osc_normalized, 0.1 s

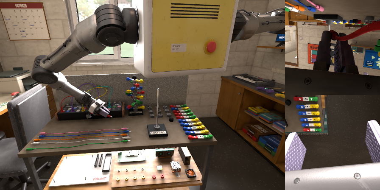R 366 -420 471, 0 0 -100, 0 -100 0, 94. L 360 286 81, -40 -74 -54, 84 -53 10, 10. Camera -514 268 528, 91 -23 -36, -25 -97 -1

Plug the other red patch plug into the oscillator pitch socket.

[0.000, 0.000, 0.000, 0.000, 0.000, 0.000, -1.00, 0.032, 0.021, 0.109, -0.011, -0.088, -0.084, 0.99]
